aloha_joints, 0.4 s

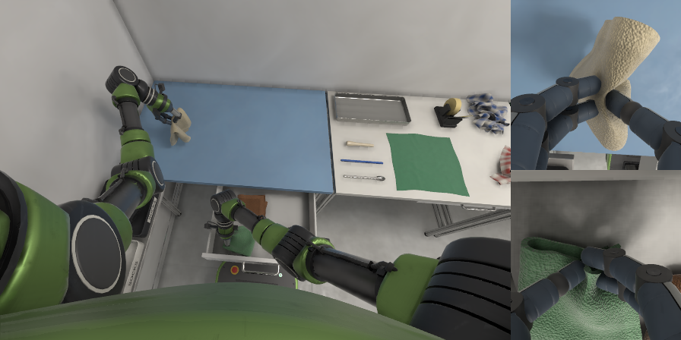R joints -54 19 45 29 -93 43, 276 140 701, 0 0 -100, 100 10 0, 0, tips 0 -16 142, 12 -3 145, -12 6 143. L joints 26 35 65 42 -107 71, 655 412 969, 17 0 -98, 1 -100 0, 1, tips 0 15 144, 12 -4 146, -12 -3 145. Torso joints 707. Base. Head 6 63. Camera 97 9 1692, 45 4 -89, 10 -99 0
[0.453, 0.619, 1.139, 0.730, -1.865, 1.245, 0.01, 0.000, 0.015, 0.144, 0.012, -0.004, 0.146, -0.012, -0.003, 0.145, -0.949, 0.334, 0.792, 0.500, -1.619, 0.746, 0.00, 0.000, -0.016, 0.142, 0.012, -0.003, 0.145, -0.012, 0.006, 0.143, 0.707, 0.000, 0.000, 0.000, 0.101, 1.100]

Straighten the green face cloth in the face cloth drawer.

[0.454, 0.619, 1.138, 0.730, -1.865, 1.245, 0.00, 0.000, -0.014, 0.128, 0.012, 0.019, 0.133, -0.012, 0.019, 0.133, -0.929, 0.252, 1.001, 0.514, -1.725, 0.820, 0.00, 0.000, 0.007, 0.131, 0.012, -0.023, 0.133, -0.012, -0.010, 0.136, 0.707, 0.000, 0.000, 0.000, 0.103, 1.100]
